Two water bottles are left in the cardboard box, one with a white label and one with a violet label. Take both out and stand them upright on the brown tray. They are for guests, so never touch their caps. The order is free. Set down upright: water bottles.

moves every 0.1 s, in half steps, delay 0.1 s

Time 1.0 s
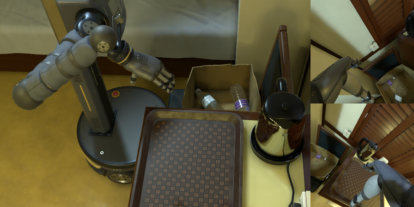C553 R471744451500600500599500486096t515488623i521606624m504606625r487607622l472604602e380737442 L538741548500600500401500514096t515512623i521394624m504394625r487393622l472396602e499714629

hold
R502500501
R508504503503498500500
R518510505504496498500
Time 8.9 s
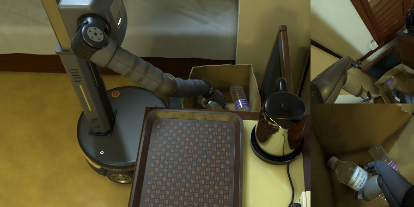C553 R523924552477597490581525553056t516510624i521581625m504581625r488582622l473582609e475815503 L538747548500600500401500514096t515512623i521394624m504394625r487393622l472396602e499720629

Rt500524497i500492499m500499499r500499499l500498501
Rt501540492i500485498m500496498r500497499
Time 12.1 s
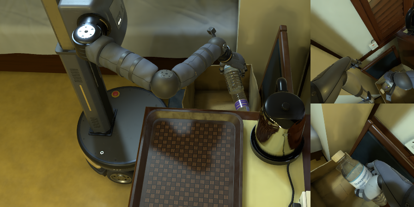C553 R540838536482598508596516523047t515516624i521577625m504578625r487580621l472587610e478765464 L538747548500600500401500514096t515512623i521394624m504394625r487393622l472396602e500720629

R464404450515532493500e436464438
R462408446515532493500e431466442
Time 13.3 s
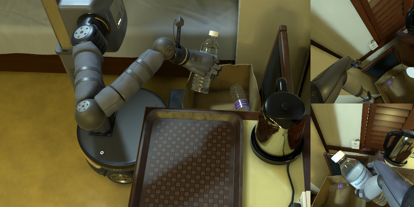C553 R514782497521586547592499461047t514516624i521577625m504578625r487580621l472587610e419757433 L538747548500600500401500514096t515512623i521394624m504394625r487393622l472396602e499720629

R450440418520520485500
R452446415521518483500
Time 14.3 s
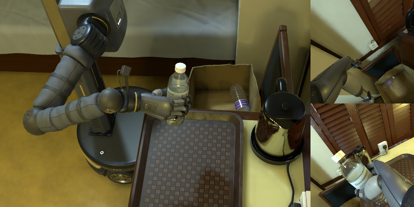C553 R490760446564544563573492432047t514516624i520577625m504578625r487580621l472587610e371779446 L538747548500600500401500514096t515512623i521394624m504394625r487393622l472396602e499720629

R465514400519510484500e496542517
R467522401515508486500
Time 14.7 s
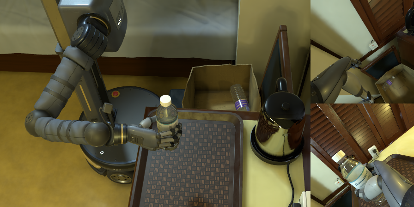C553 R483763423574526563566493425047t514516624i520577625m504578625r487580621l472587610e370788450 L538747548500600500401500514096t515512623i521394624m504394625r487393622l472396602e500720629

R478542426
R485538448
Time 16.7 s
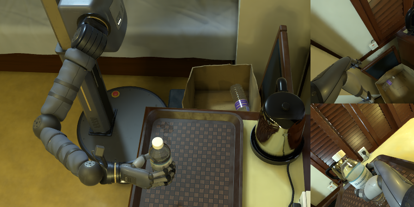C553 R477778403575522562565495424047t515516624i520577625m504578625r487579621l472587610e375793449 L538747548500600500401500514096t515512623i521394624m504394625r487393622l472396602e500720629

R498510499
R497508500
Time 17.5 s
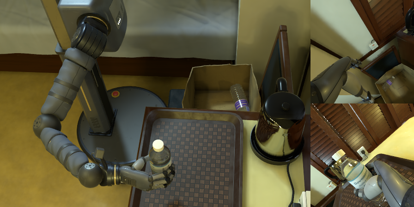C553 R477780403575522562564495424047t517516624i520577625m504578625r487579621l472587610e375794450 L538747548500600500401500514096t515512623i521394624m504394625r487393622l472396602e500720629

Rt500498500i500502500m500502500r500502500l500502500
R500498500t500498500i500503500m500503500r500504500l500503499
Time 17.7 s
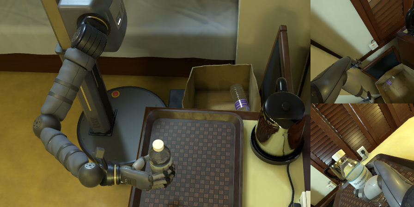C553 R477780403575522562565495424050t517514624i521578625m504579625r487579621l472587610e375793449 L538747548500600500401500514096t515512623i521394624m504394625r487393622l472396602e500720629

Rt500498500i500504500m500504500r500505500l500504499
Rt499489500i500511500m500511500r500512500l500508497
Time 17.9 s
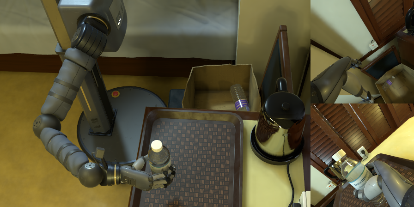C553 R477780403575522562565495424053t517512624i521579625m504580625r487581621l472588610e375793449 L538747548500600500401500514096t515512623i521394624m504394625r487393622l472396602e500720629

Rt499480499i500516500m500518500r500518500l500512495
R492496494t499485500i500514500m500514500r500512500
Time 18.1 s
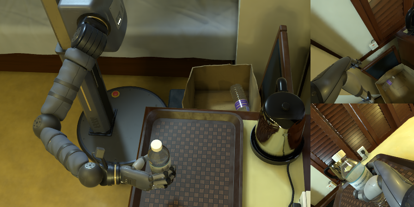C553 R477780403575522562565495424060t517509624i521583625m504584625r487586622l472592608e375793449 L538747548500600500401500514096t515512623i521394624m504394625r487393622l472396602e500720629

R485490487t499493500l500507497
R473484479t499500500l500502499e504500498
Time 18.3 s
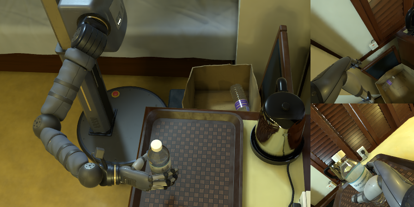C553 R476780402575522562565495424081t516498624i521593625m504594625r487596622l472598606e375793449 L538747548500600500401500514096t515512623i521394624m504394625r487393622l472396602e500720629

R462480474l500499500
R455476471t500501500l500498501
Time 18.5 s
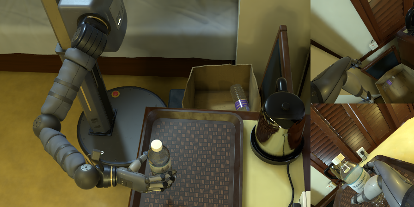C553 R473778400575522562565495424088t515494624i521597625m504598625r487598622l472601604e375793449 L538747548500600500401500514096t515512623i521394624m504394625r487393622l472396602e500720629

R452472471500498500500
R457474477499498502500l500499501
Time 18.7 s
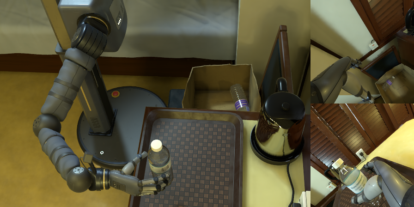C553 R470776397575522562564495424088t515495624i521597625m504598625r487598622l473600605e375792449 L538747548500600500401500514096t515512623i521394624m504394625r487393622l472396602e500720629

R467478484499498502500
R481488492
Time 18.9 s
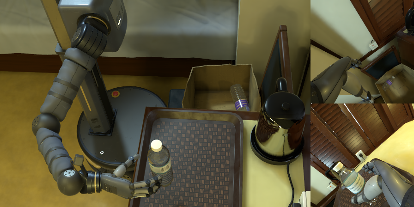C553 R463772394575523563565495424088t515495624i521597625m504598625r487598622l472599605e375790448 L538747548500600500401500514096t515512623i521394624m504394625r487393622l472396602e500720629

hold
hold
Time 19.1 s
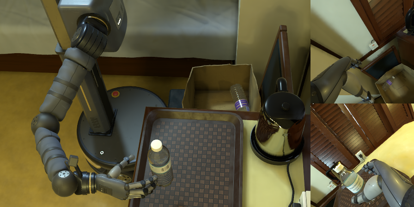C553 R461771393574523563566495425088t515495624i521597625m504598625r487598622l473598606e375789447 L538747548500600500401500514096t515512623i521394624m504394625r487393622l472396602e500720629

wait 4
R500500500
hold
hold
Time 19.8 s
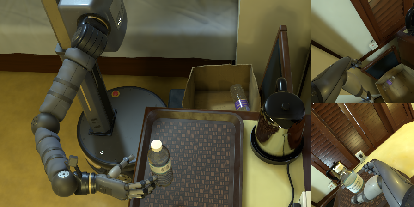C553 R461771393574523563566495425088t515495624i521597625m504598625r487598622l473598606e375789447 L538747548500600500401500514096t515512623i521394624m504394625r487393622l472396602e499720629

R480486498499498502500
R457472499498496503500
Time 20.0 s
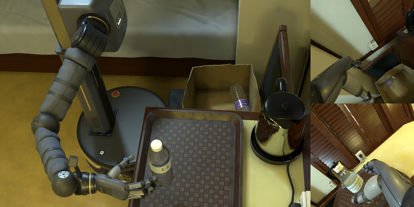C553 R460771393574523563566496425087t515495624i521597625m504598625r487598622l473598606e375789447 L538747548500600500401500514096t515512623i521394624m504394625r487393622l472396602e499720629

R446464514497492505500
R446462535495490507500
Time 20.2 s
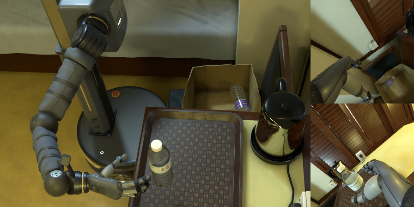C553 R455767393572525564567496426087t515495624i521597625m504598625r487598622l473598606e374788447 L538747548500600500401500514096t515512623i521394624m504394625r487393622l472396602e500720629

R460468565494486508500
R479476590493484510500
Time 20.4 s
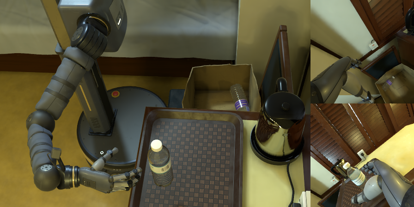C553 R449763398569528567570496429087t515495624i521597625m504598625r487598622l473598606e372786448 L538747548500600500401500514096t515512623i521394624m504394625r487393622l472396602e500720629

R498490604491480513500
R514500610490476515500e480508518
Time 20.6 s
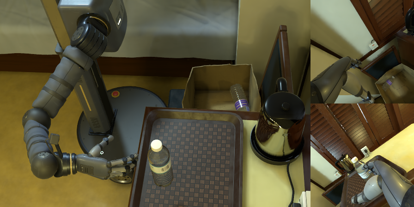C553 R447762406565532569573497432087t515495624i521597625m504598625r487598622l473598606e367787451 L538747548500600500401500514096t515512623i521394624m504394625r487393622l472396602e500720629

R528510610487472515500e489508512
R537518608486472517500e495500504
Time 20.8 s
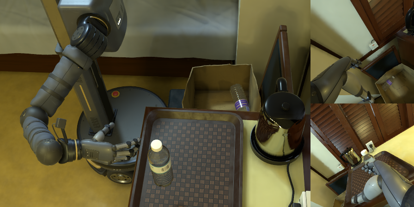C553 R449762421554540574581499441087t515495624i521597625m504598625r487598622l473598606e365788454 L538747548500600500401500514096t515512623i521394624m504394625r487393622l472396602e500720629

R543524606486472517500e498494499
R547526604487472515500e506490492
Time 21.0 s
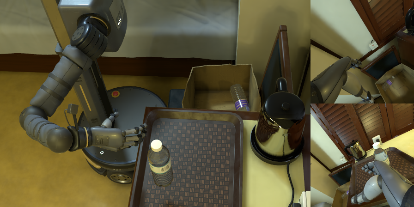C553 R453765433543548576586502450087t515495624i521597625m504598625r487598622l473598606e364788454 L538747548500600500401500514096t515512623i521394624m504394625r487393622l472396602e500720629

R551528602485474514500e512488486
R552534600485476514500e514484483
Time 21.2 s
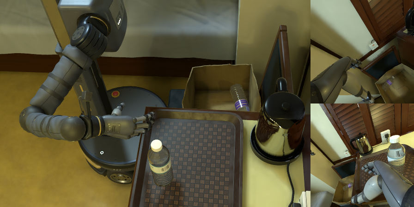C553 R458768444532554578591505459087t515495624i521597625m504598625r487598622l473598606e364787454 L538747548500600500401500514096t515512623i521394624m504394625r487393622l472396602e500720629

R556536598485476511500e520480478
R557536596486478510500e528476473
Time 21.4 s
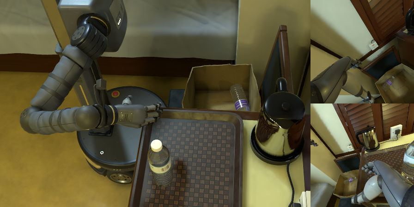C553 R463773455522560577594507467087t515495624i521597625m504598625r487598622l473598606e366785452 L538747548500600500401500514096t515512623i521394624m504394625r487393622l472396602e499720629

R558538594486480510500e535470468
R558540592487480508500e544468465
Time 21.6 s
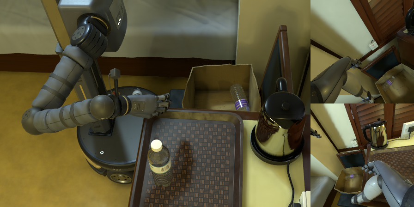C553 R469777466513565575596509475087t515495624i521597625m504598625r487598622l473598606e369783449 L538746548500600500401500514096t515512623i521394624m504394625r487393622l472396602e499720629

R558542592487482505500
R561542591487484505500
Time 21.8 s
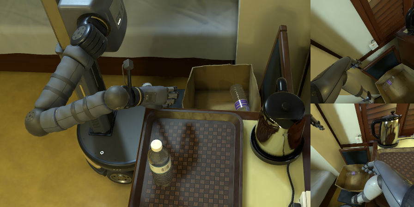C553 R476782476505569572598511482087t515495624i521597625m504598625r487598622l473598606e374779445 L538747548500600500401500514096t515512623i521394624m504394625r487393622l472396602e499720629

R562546590487484505500
R562546590486486502500
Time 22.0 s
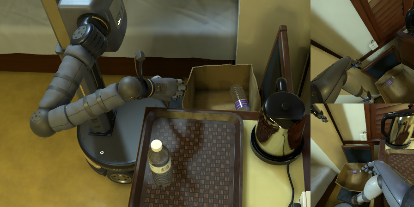C553 R482787486499573569598513488087t515495624i521597625m504598625r487598622l473598606e381774440 L538747548500600500401500514096t515512623i521394624m504394625r487393622l472396602e500720629

R562546590487486501500
R563546588487488498500
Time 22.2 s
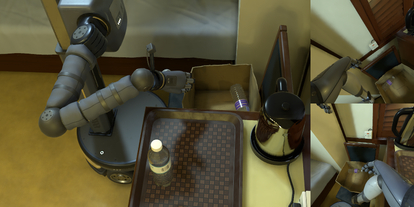C553 R488792496494576564599513493087t515495624i521597625m504598625r487598622l473598606e391768436 L538747548500600500401500514096t515512623i521394624m504394625r487393622l472396602e500720629

R564548586488490496500
R563550585488490496500
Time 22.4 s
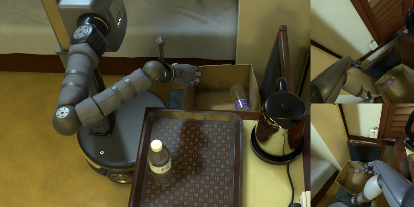C553 R493796503492579561599513497087t515495624i521597625m504598625r487598622l473598606e404762433 L538747548500600500401500514096t515512623i521394624m504394625r487393622l472396602e500720629

R563550585489490495500e634466511
R564550586487492494500e638468523
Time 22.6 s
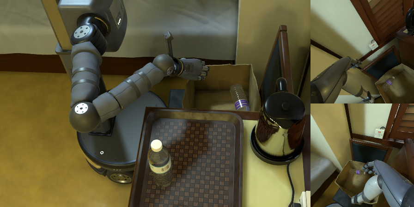C553 R501803515489582556599512502087t515495624i521597625m504598625r487598622l473598606e418759433 L538747548500600500401500514096t515512623i521394624m504394625r487393622l472396602e500720629

R564552583489492492500e636480539
R564554583490494490500
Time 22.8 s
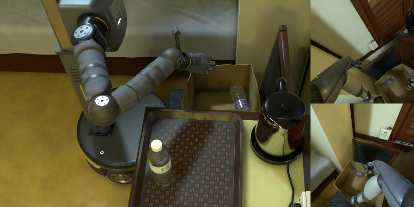C553 R508809524489585552599510505087t515495624i521597625m504598625r487598622l473598606e433755436 L538747548500600500401500514096t515512623i521394624m504394625r487393622l472396602e500720629

R564554583489494488500
R562554582489494488500
